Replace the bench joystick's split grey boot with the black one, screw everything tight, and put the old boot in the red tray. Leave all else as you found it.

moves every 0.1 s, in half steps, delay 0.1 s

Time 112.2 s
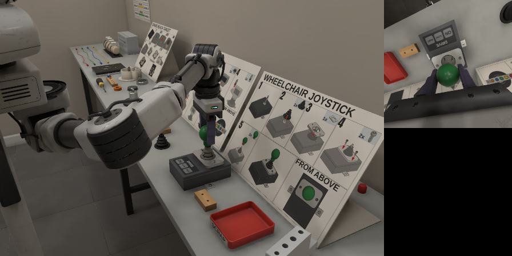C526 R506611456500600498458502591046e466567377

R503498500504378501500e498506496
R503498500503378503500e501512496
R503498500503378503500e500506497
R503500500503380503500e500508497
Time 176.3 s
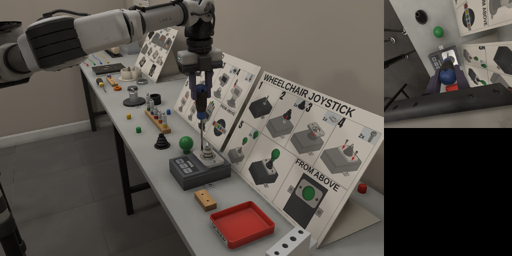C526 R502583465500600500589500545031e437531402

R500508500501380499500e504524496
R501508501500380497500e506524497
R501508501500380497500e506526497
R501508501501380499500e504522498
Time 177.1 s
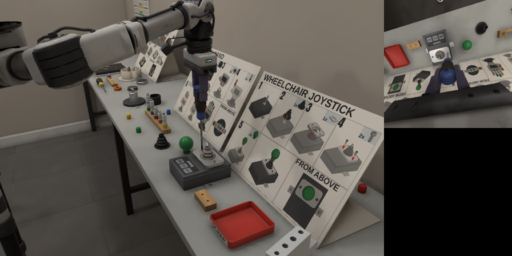C526 R501583465500600500448500586031e439539401

R501508501501378499500e504516501
R501508501501380499500e504516501
R500508500501380499500e501520496
R501508499503380500500e497496497
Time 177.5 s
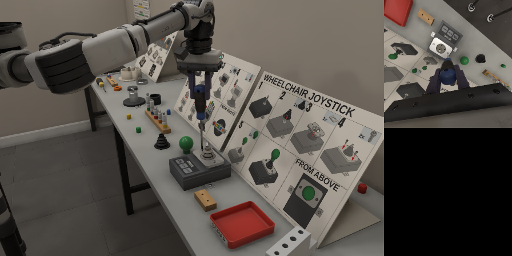C526 R501583465500600500402500520031e439542402

R501508499501380501500e497486500
R501508501500380500500e499500499
R501508501500380500500e501514499
R501508501501378501500e503516500
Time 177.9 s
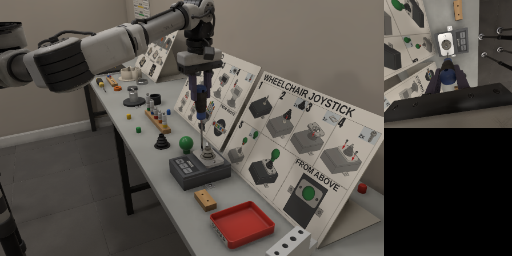C526 R501583465500600500419500442031e439541401

R500508500501380501500e501516499
R500508500500380500500e499488501
R500508500500380500500e496486499
R501508501500380500500e499500499
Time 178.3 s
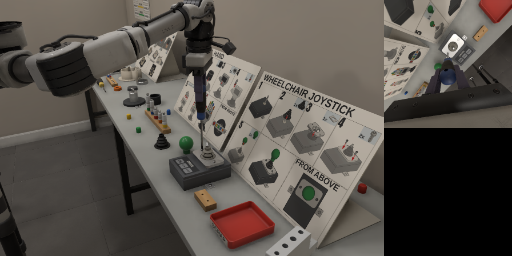C526 R502583465500600500488500401031e439542401

R501508501500386500500e504512501
R503508500499426501500e503512500
R501508499500468500500e501504501
Re500502500
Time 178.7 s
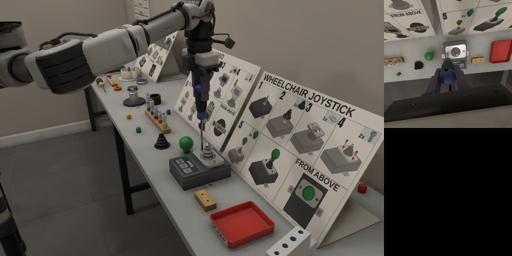C526 R502583465500600500556500417031e439542402

hold
hold
R500500500
R500492500499508501500
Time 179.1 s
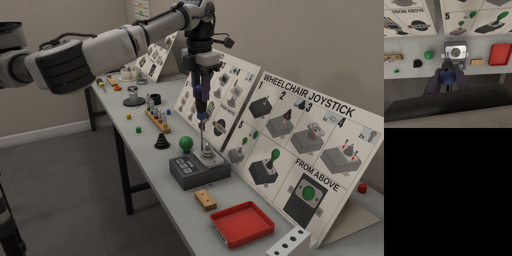C526 R502583465500600500558500419031e439542401

R500490500499544501500
R499492499499584501500e497484500
R499498501500606500500e494482497
R500500500500612500500
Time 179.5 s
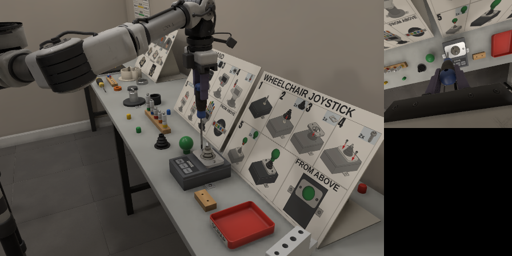C526 R502582465499600500533500406031e439540402

R499500501500612500500e496488499
R500500500500614500500e494480500
R497500500499614501500
R499498499499614501500e494480500
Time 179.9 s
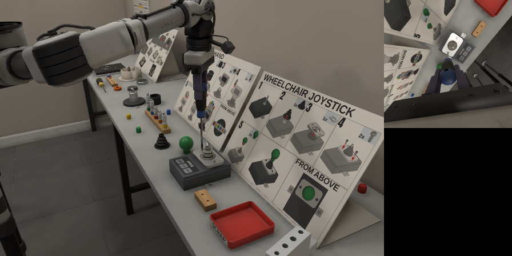C526 R502582465500600500458500409031e438537402

R500500500500612500500
R500500500500612500500e494480500
R499500501500612500500e493476502
R499498501500614500500
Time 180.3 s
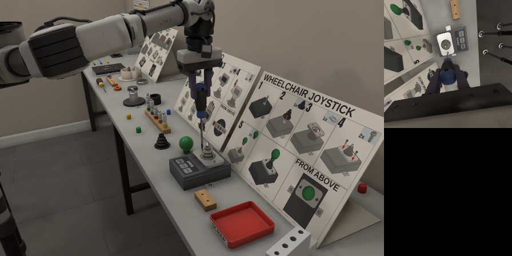C526 R502582465500600500406500466031e437534402

R501498501500614500500e494478503
R501500501501614501500e495474506
R501500501500612503500
R500500500499612501500e493470507
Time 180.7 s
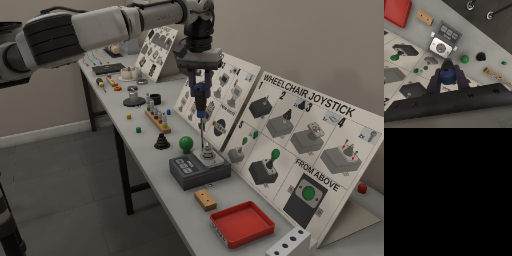C526 R502582465500600500409500542031e436528402

R500498500500614500500e497486503
R500498500500614500500e500504497
R500500500500614500500
R501500501500612500500e501500501
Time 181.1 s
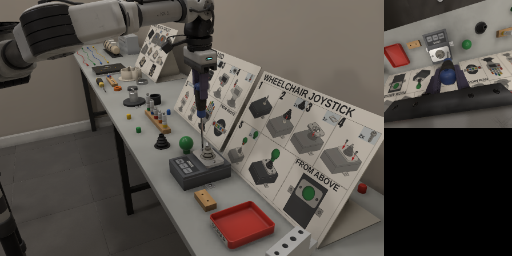C526 R502582465500600500466500594031e435526403

R501500501500612500500e501502501
R500500500500612500500
R501500499500614500500e501500501
R501498499500606500500e503506500
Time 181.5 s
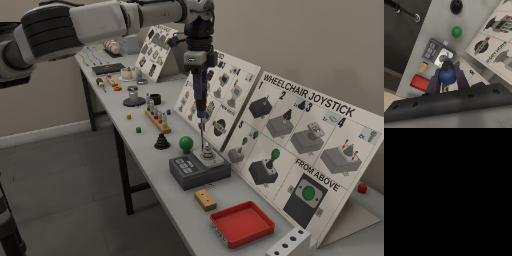C526 R502582465501600500542500591031e435526403

R501500499501570501500
R500500500
R500500500500506500500
hold
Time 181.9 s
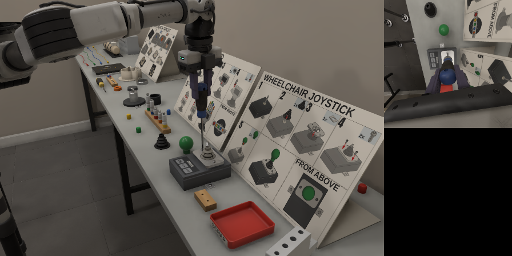C526 R502582465500600500581500559031e436527403

hold
hold
R497506500
R497512500500492500500
R497510500500456500500
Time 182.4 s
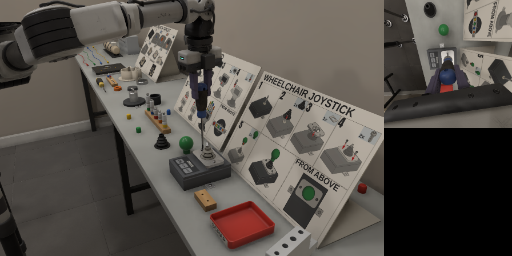C526 R502582465501600500581500558031e436527403

R499504501500416500500e506518497
R499504501500390500500
R500504500500384500500e506522497
R499504499500384500500
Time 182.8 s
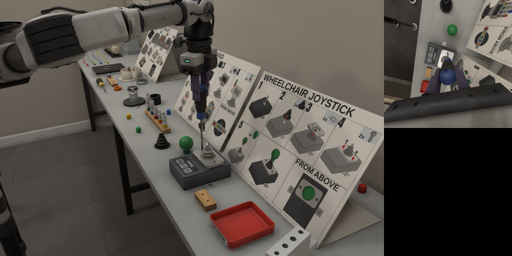C526 R502583465501600500545500589031e436530402

R499504499500386500500e504524496
R500504500500386500500
R500504500500384500500e504518498
R500504500500384500500
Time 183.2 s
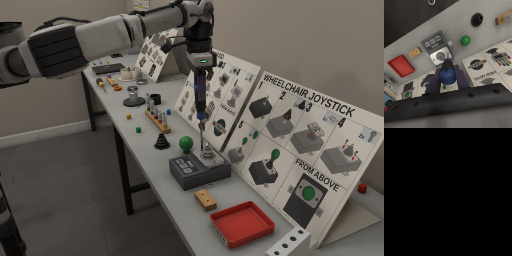C526 R501583465500600500469500595031e437535401

R499504499503384500500e503520497
R499504499501384501500
R499504499501384501500e501520496
R499504501500384500500
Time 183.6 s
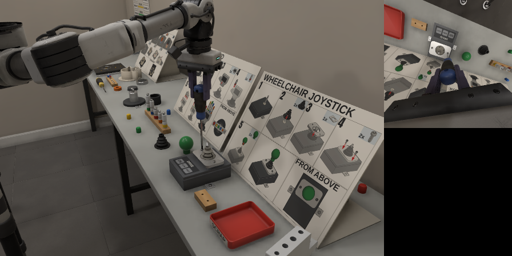C526 R501583465500600500410500544031e438539401

R500504500500384500500e503514500
R500504500501384501500
R500504500501384501500e503514500
R500504500501384501500e501502501
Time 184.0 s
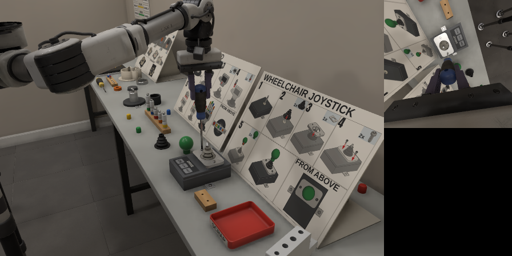C526 R501583465500600500406500467031e439542401

R499504501501384501500e496484499
R500504500501386501500e497488500
R499504501500384500500
R500504500501384501500e504514501
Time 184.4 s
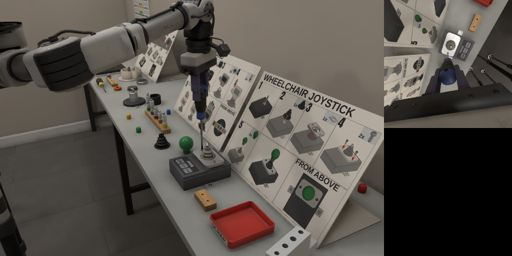C526 R501583465500600500458500409031e439540401

R500504500501384501500
R500504500501386501500e503514500
R499504501500392500500
R499504501499430501500
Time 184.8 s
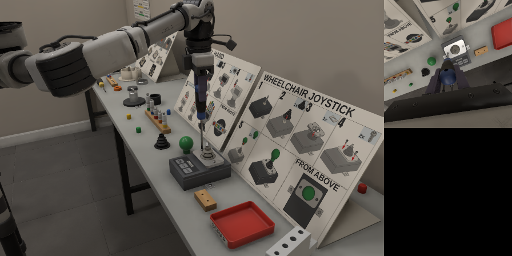C526 R502583465501600500536500407031e439543401

R500504500499470501500
hold
hold
hold
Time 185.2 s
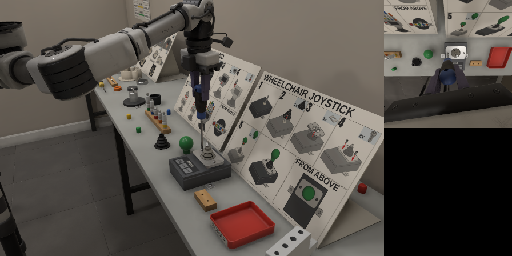C526 R502583465501600500563499422031e440544401

R500498500
R501492499500508503500
R500490500500544503500e499484501
R497494500499584501500e494482497
R497498500499608499500
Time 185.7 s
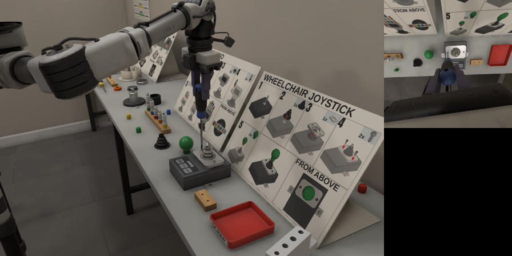C526 R502582465499600500554500416031e440543402

R497500500500612500500e494486497
R500500500500614500500
R500498500499614501500e496484499
R500498500499612501500e496484499
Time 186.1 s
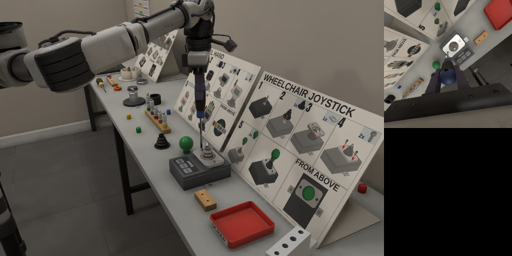C526 R501582465500600500481500402031e439540401

R499500501500612500500
R499502501500614500500e493482499
R499498501500614500500
R500498500499614501500e493474502
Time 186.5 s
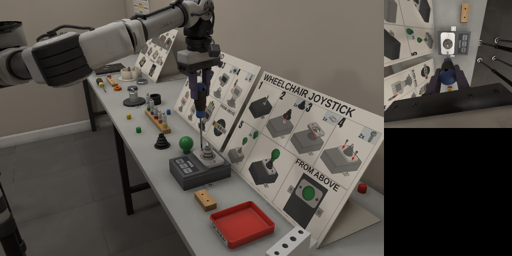C526 R501582465500600500417500444031e438537401

R500500500501612501500
R500500500500612500500e494480500
R500500500500612500500e493476502
R500498500499614501500
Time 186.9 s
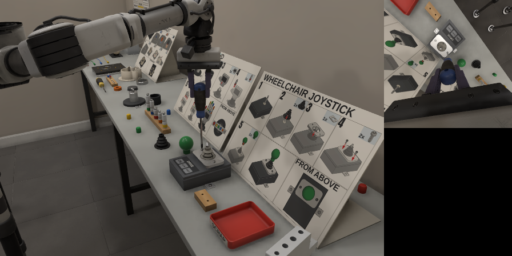C526 R501582465500600501402500518031e437533401

R501498501500614500500e494478503
R500498503500614500500e496478504
R500500500500612500500e493472505
R500500500501612501500
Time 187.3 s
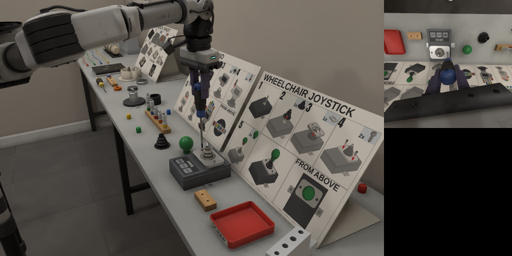C526 R501582465500600500444500583031e436528402

R500500500501614501500e499496501
R503500500500614500500
R503500500499612501500
R500498500499612501500e503504500
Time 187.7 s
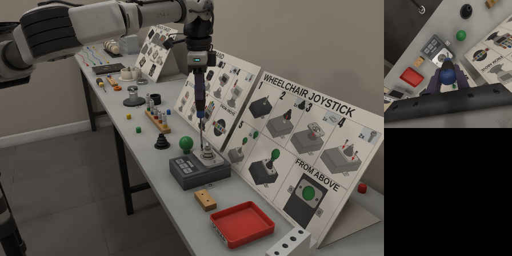C526 R501582465500600500519500598031e435526403

R500500500500606500500
R500506500500570500500
R501510499500522500500
R500510500500462500500
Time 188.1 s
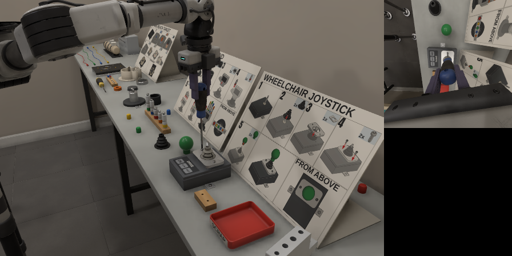C526 R502583465500600500576500565031e435526403

R499506499500416500500
R499504501500392500500e505526494
R500504500500386500500
R500504500500384500500e503516497
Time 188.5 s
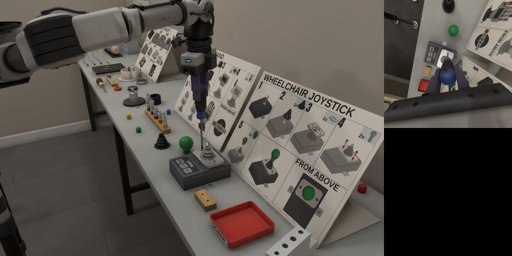C526 R502583465501600500541500591031e436530402

R499504499500384500500e500508497
R499504499501386499500
R499504499501386499500e503516497
R500504500500384500500
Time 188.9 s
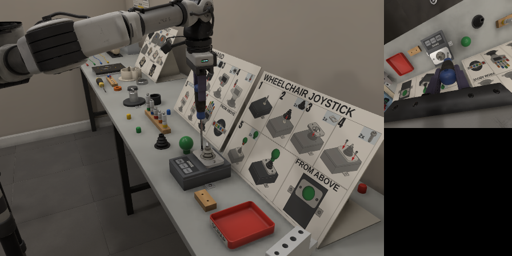C526 R501583465501600500465500594031e437533401

R500504500500384500500e506520500
R500504500500384500500
R500504500501384501500e503520497
R500504500501384501500
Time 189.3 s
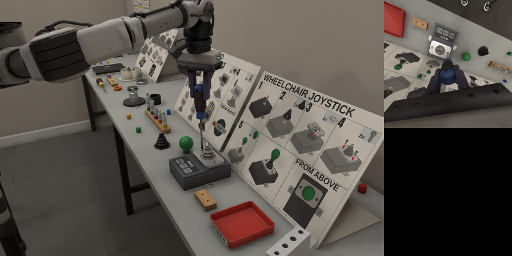C526 R501583465500600500409500541031e438537401

R500504500501384501500e501514499
R499504499501386501500
R499504499501386501500e501514499
R499504501501384501500
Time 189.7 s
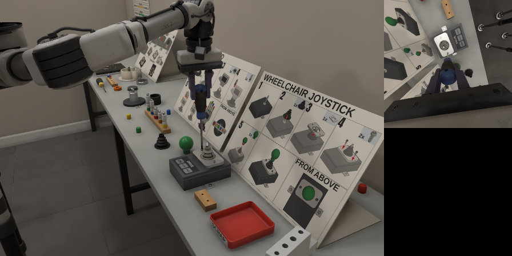C526 R501583465500600500407500464031e438539401

R499504501501384501500e504514501
R500504500501384501500e501510499
R500504500501384501500e496484499
R500504500501384501500
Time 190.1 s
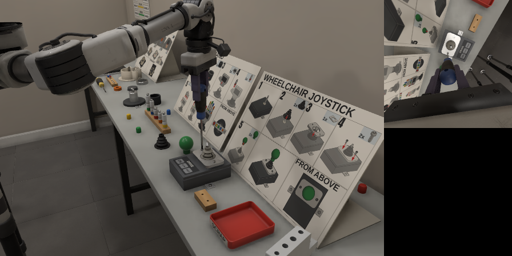C526 R502583465500600500459500409031e439542401

R499504501500384500500e501500501
R499504501500386500500
R500504500500392500500e503512500
R500504500500428503500
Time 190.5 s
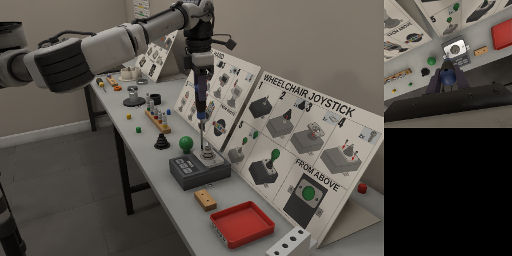C526 R502583465501600500536499407031e439541401

hold
hold
hold
R500498500
R500492500499506501500
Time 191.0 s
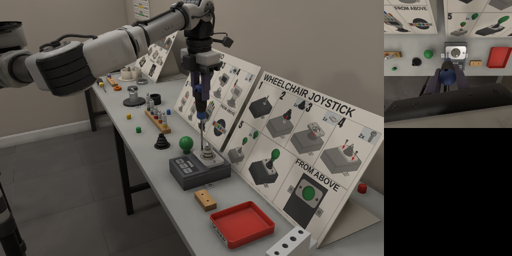C526 R502583465501600500563499422031e439542401

R500490500499542501500e499488501
R497494500500584500500e496484499
R497498500500608500500
R497500500500612500500e494486497
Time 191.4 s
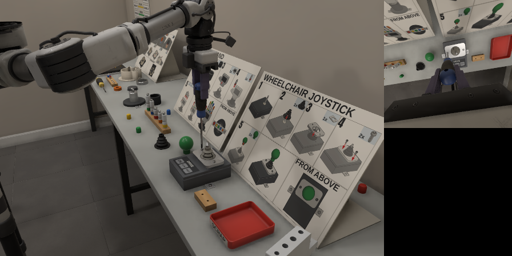C526 R502582465500600499539500408031e439540402

R499500499500612500500
R499500499500612500500e494478500
R499500501501614501500
R500498500499614501500e496480502
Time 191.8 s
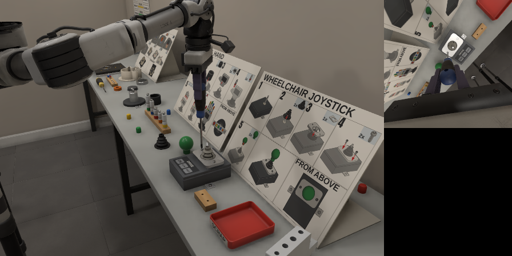C526 R501582465500600500464500407031e438538401

R500498500499614501500e496480502
R500498500500612500500
R499500501500612500500e493476502
R499500501500614500500
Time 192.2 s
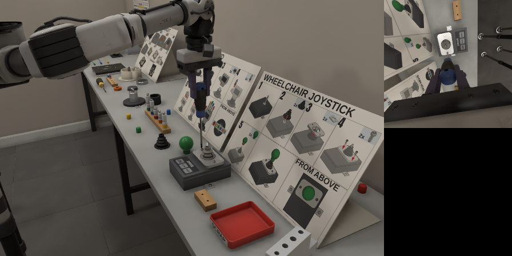C526 R501582465500600500408500460031e437534401

R499500501499614501500e493472505
R501500501501614501500
R501498501501612501500e493474505
R501500501500612500500
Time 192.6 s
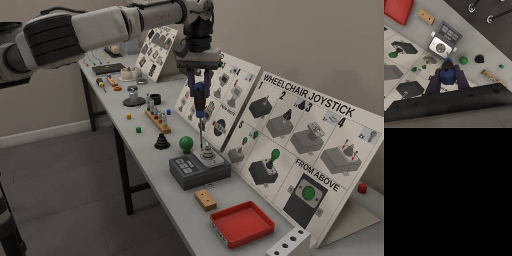C526 R501582465500600500407500537031e436529402

R500498500499614501500
R500500500500614500500e500498500
R501498501500614500500
R501500501500612500500
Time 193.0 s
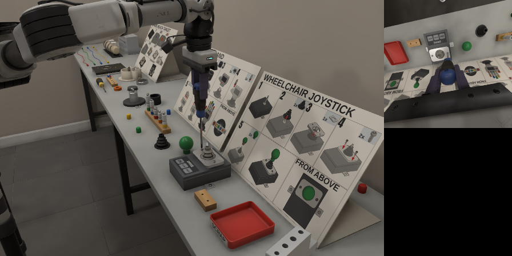C526 R501582465500600500460500592031e435526403

R500500500499612501500e503506500
R500500500500612500500
R501500499500614500500
R501500499500606500500e500502500
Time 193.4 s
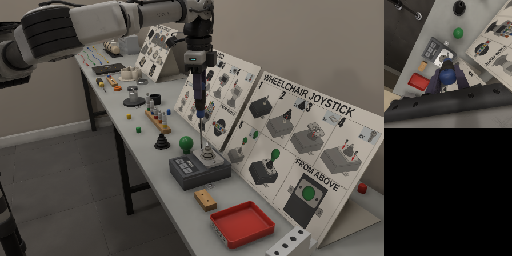C526 R501582465500600500536500593031e435526403

R500504500500570500500
R500512500500522500500
R500510500500462500500
R500504500500416500500
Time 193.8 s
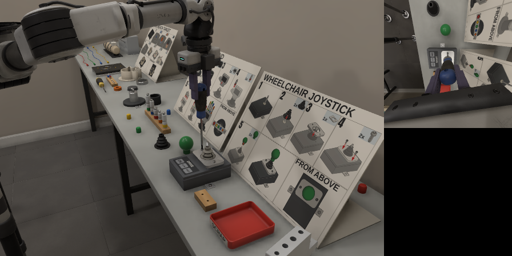C526 R502583465501600500576500565031e435527403

R500504500500392500500e507528495
R500504500500386500500e504520496
R499504499500384500500e500506497
R499504499500384500500
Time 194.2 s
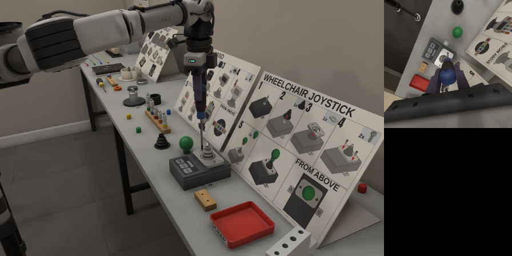C526 R502583465500600500522500598031e437531402

R499504499500386500500e503516497
R500504500500386500500
R500504500500384500500e504520498
R500504500500384500500
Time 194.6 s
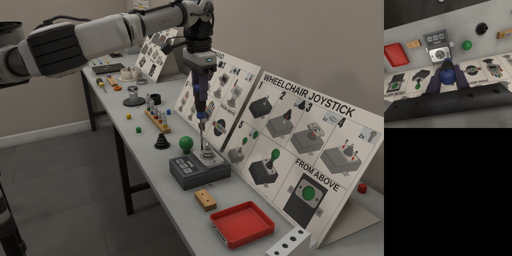C526 R501583465500600500447500585031e437534401

R499504499503384500500e503518497
R499504499503386500500
R499504499501386501500e503518497
R499504501500384500500
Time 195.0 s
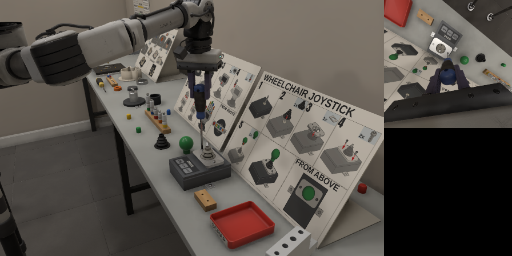C526 R501583465500600500402500522031e438538401

R500504500500384500500e506514503
R500504500501384501500
R500504500501386501500e503516500
R500504500501384501500e503504503
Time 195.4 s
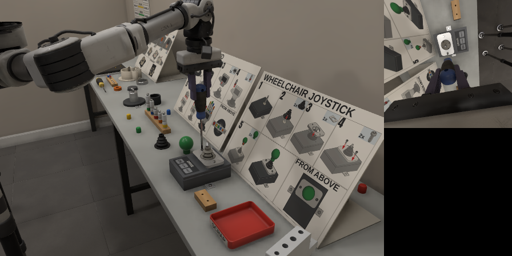C526 R501583465500600500416500446031e439541401

R500504500501384501500e496484499
R500504500501384501500e497486500
R499504501500386500500
R499504501500386500500e504516501
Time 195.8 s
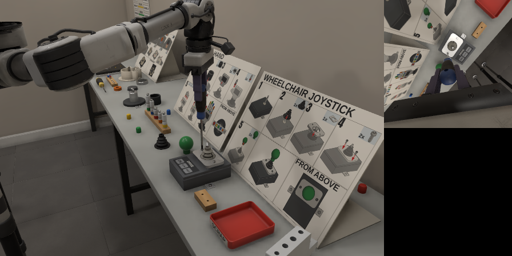C526 R502583465500600500479500402031e439540401

R500504500501386501500
R500504500501392501500e504514501
R500504500500430503500
R499504501499470501500
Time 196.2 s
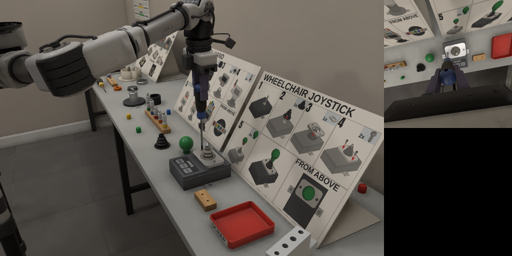C526 R502583465501600500553500415031e439543401

hold
hold
hold
R501498499
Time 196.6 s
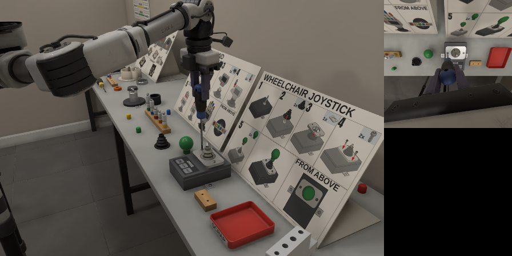C526 R502583465501600500563499423031e439543401

R501492499500506503500
R500490500500544503500
R497494500499584501500e497484500
R497498500500608500500
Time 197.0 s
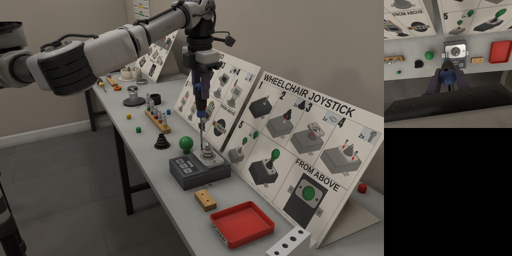C526 R502582465499600500548500412031e440542402

R497500500500612500500e493482496
R500500500500614500500
R499498499499614501500e494478500
R497500500499612501500
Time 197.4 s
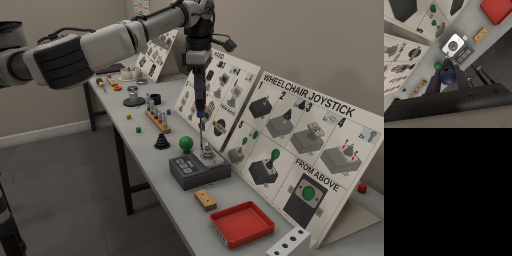C526 R501582465500600500472500404031e439539401

R499500501500612500500e494480500
R500500500500612500500
R500498500500614500500e494480500
R500498500499614501500
